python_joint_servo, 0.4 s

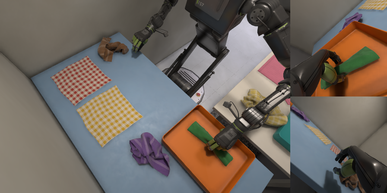R joints -26 28 -12 128 -22 -29 38, 396 -208 60, 58 0 -81, 80 18 58, 21, tips 15 29 125, 24 65 125, 6 64 125, -10 40 66, -21 39 59. L joints 3 69 -16 91 61 -36 11, 471 483 43, 8 0 -100, -100 0 -8, 44, tips 15 -17 124, 24 -76 125, 6 -77 125, -10 -40 66, -21 -39 60. Torso joints 440. Base. Camera 869 363 830, -34 -32 -88, -76 65 5
right.servo_j([-0.453, 0.494, -0.217, 2.227, -0.391, -0.506, 0.656])
right.gripper.move(0.021)
right.move_thumb(0.015, 0.029, 0.125)
right.move_index(0.024, 0.065, 0.125)
right.move_middle(0.006, 0.064, 0.125)
right.move_ring(-0.010, 0.040, 0.066)
right.move_little(-0.021, 0.039, 0.059)
left.servo_j([0.052, 1.197, -0.287, 1.581, 1.060, -0.635, 0.187])
left.gripper.move(0.044)
left.move_thumb(0.015, -0.017, 0.124)
left.move_index(0.024, -0.076, 0.125)
left.move_middle(0.006, -0.077, 0.125)
left.move_ring(-0.010, -0.040, 0.066)
left.move_little(-0.021, -0.039, 0.060)
torso.move(0.440)
base.move(0.000, 0.000, 0.000)

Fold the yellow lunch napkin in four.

right.gripper.move(0.020)
right.move_thumb(0.015, 0.028, 0.125)
right.move_little(-0.021, 0.040, 0.059)
left.servo_j([0.047, 1.230, -0.271, 1.611, 1.075, -0.654, 0.207])
